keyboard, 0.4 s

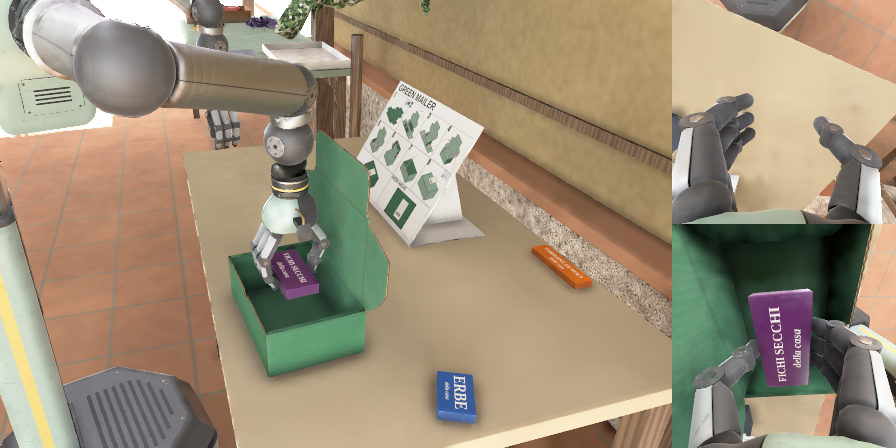R -70 521 819, -1 100 0, -92 -1 -39, 53, tips 0 -35 145, 23 36 147, 0 36 147, -23 36 147. L -301 493 1420, -1 100 -1, -54 0 84, 70, tips 0 44 145, 23 -42 147, 0 -43 147, -23 -42 147. Base. Camera 631, 1 47 88, 100 -1 0

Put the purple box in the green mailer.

R> d1 f70 s1 x14
